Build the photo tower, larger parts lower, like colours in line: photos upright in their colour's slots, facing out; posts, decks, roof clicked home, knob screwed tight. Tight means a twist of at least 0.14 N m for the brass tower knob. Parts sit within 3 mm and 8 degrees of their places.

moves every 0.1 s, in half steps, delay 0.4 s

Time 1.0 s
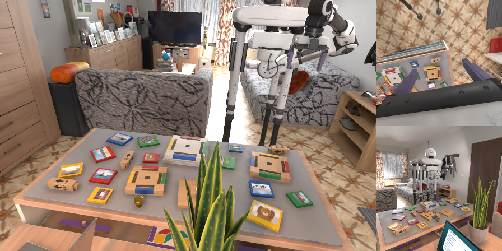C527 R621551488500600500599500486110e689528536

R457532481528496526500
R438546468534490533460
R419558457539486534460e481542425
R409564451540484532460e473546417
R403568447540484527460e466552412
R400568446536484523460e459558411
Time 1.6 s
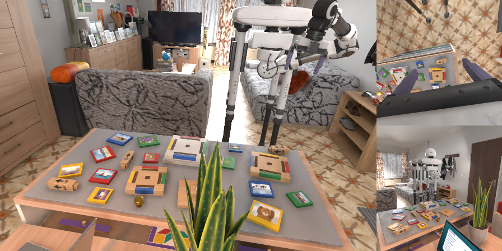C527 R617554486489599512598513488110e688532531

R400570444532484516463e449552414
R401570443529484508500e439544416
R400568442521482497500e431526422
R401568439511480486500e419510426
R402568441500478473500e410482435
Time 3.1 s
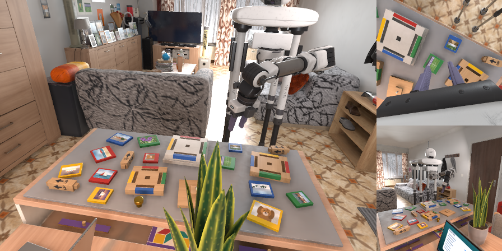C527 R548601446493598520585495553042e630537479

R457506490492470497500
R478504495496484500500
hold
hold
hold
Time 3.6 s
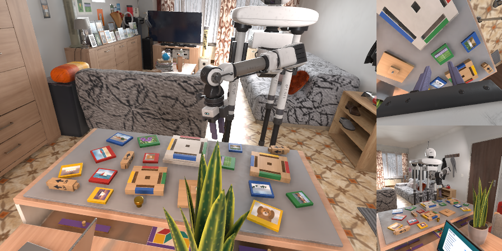C527 R531605440518598499557491582042e602536478

hold
B501498500
B503495500
B505490500
B507486499
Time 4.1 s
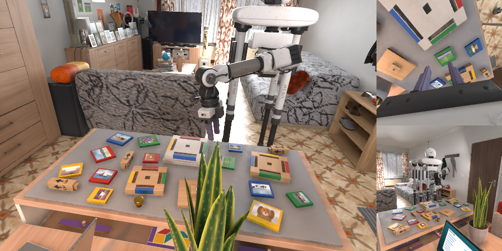C527 R528605439518598498551492586042e599537478

B509482499
B511479499
B512475499
B514471499
B515468499
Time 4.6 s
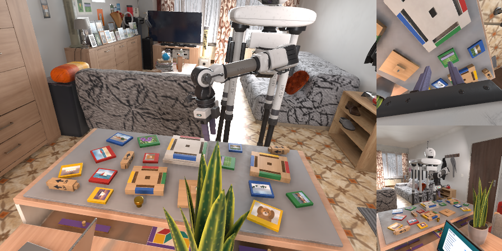C527 R523605438518598498551492586042e595537477

B517466499
B518463498
B520461498
B521458498
B522457498
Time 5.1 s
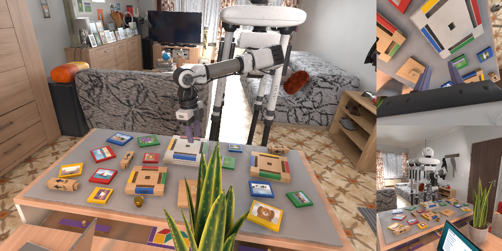C527 R507605433518598498551492586042e580537472

B522456498
B522455498
B522454498
B523453498
B523454498
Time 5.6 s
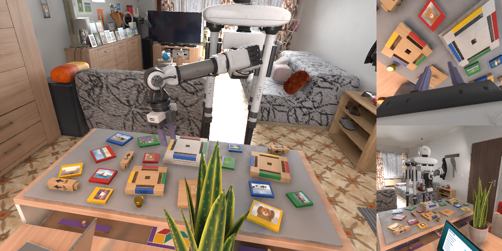C527 R483605426518598498552492585042e557537465

B523454499
B522455499
B522456498
B521458498
B520460498
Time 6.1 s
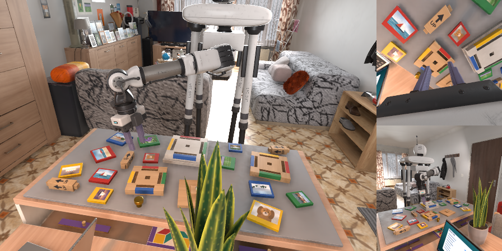C527 R456605419518598498552492585042e530537457

B519462499
B518465498
B516468499
B514471499
B513473499
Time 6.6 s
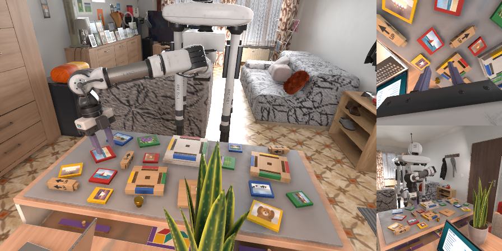C527 R431605412518598498553492584042e505537449

B511477499
B510481499
B508485499
B506489499
B503493500
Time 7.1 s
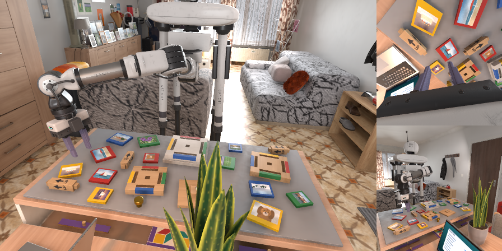C527 R414605407518598498553492584042e487537444

hold
hold
hold
hold
hold
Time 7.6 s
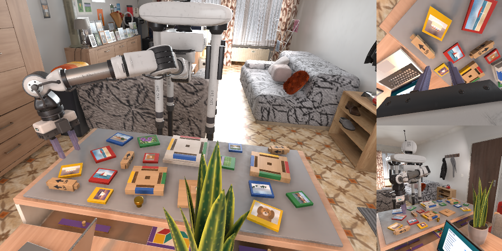C527 R406606405518598498553492584042e479537442

R485508496498490501500
R466518490496476502500
R444536485495460503500
R433550481490448503500
R437558484490450503500
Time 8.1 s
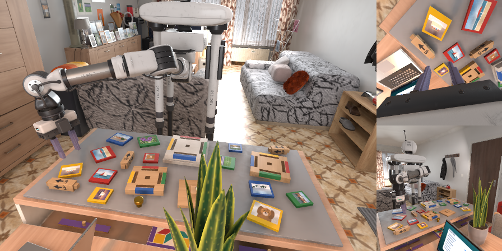C527 R407605405518598498553493584042e479537442

R453558490491462504500
R473550495495480503500
R490536498
R498520501
hold
